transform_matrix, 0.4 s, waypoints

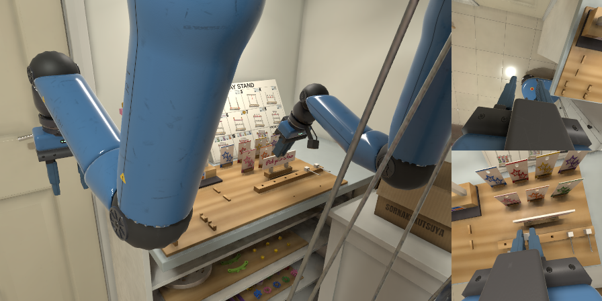R 524 -317 116, 49 -1 -87, -1 -100 1, 13. L 507 290 179, 12 2 -99, 0 -100 -2, 42. Base. Camera -127 353 483, 76 -53 -37, -57 -82 2
right matrix: 0.869 -0.006 0.494 0.524 -0.001 -1.000 -0.010 -0.317 0.494 0.008 -0.869 0.116; gripper: 0.013
left matrix: 0.993 -0.003 0.117 0.507 -0.006 -1.000 0.020 0.290 0.116 -0.020 -0.993 0.179; gripper: 0.042
base: 0.000 0.000 0.000

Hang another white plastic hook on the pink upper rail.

right matrix: 0.869 -0.004 0.495 0.560 -0.001 -1.000 -0.005 -0.196 0.495 0.004 -0.869 0.185; gripper: 0.000
left matrix: 0.993 -0.004 0.116 0.507 -0.006 -1.000 0.019 0.289 0.116 -0.020 -0.993 0.179
